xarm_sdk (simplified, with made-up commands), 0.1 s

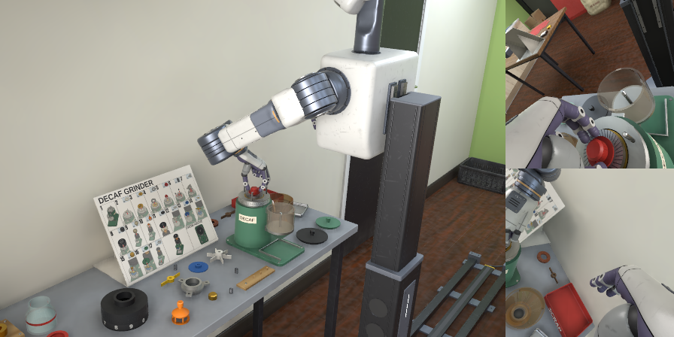R 450 -300 396, 0 0 -100, 87 50 0, 96, tips 15 -12 123, 21 106 124, 4 106 125, -13 107 122, -28 104 102. L 451 -28 221, 0 1 -100, 80 61 1, 31, tips 15 -23 124, 24 -69 126, 6 -70 125, -10 -40 63, -22 -40 57. Base. Camera -642 1353 961, 58 -73 -36, -77 -63 3
right.set_servo_cartesian([450.2, -300.0, 395.8, 180.0, -0.1, 120.1])
right.set_gripper_position(850)
right.move_thumb(15.0, -12.1, 123.0)
right.move_index(21.1, 105.7, 124.2)
right.move_middle(3.9, 106.3, 125.3)
right.move_ring(-12.5, 106.7, 121.6)
right.move_little(-28.1, 104.4, 102.2)
left.set_servo_cartesian([450.6, -27.6, 221.4, 179.7, -0.2, 127.3])
left.set_gripper_position(277)
left.move_thumb(15.3, -23.2, 124.4)
left.move_index(24.3, -69.2, 125.6)
left.move_middle(6.5, -69.8, 124.9)
left.move_ring(-9.9, -40.4, 62.8)
left.move_little(-21.7, -39.7, 57.0)
base.move(0.0, 0.0, 0.0)

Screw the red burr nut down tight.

right.set_servo_cartesian([450.2, -300.2, 395.9, 180.0, -0.1, 120.1])
right.move_thumb(14.9, -12.0, 123.1)
right.move_index(21.1, 105.6, 124.2)
right.move_ring(-12.6, 106.7, 121.6)
left.set_servo_cartesian([450.6, -26.7, 222.4, 180.1, 0.1, 158.8])
left.move_thumb(15.0, -23.3, 124.4)
left.move_index(24.3, -69.3, 125.6)
left.move_middle(6.5, -69.9, 124.9)
left.move_ring(-9.9, -40.4, 64.8)
left.move_little(-21.7, -39.7, 59.0)
